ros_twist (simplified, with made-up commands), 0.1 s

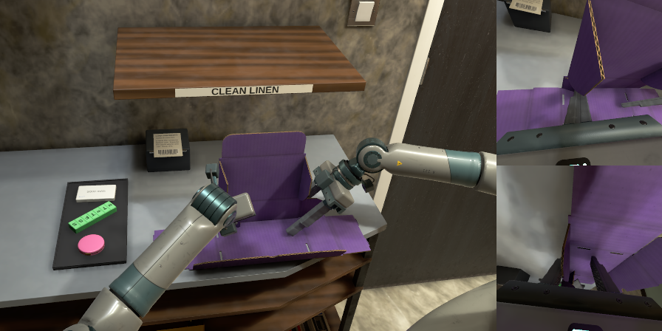R 666 -101 20, 19 65 -74, -96 27 -2, 57. L 696 44 43, 54 -41 -73, -23 -91 34, 0. Base. Camera -70 409 827, 72 -37 -59, -42 -90 6

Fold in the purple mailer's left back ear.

right_twist: {linear: {x: 0.000, y: 0.000, z: 0.000}, angular: {x: 0.00, y: 0.00, z: 0.00}}
right_gripper: {position: 0.056}
left_twist: {linear: {x: -0.014, y: 0.010, z: 0.017}, angular: {x: 0.00, y: 0.00, z: 0.00}}
left_gripper: {position: 0.000}
cmd_vel: {linear: {x: 0.000, y: 0.000}, angular: {z: 0.00}}
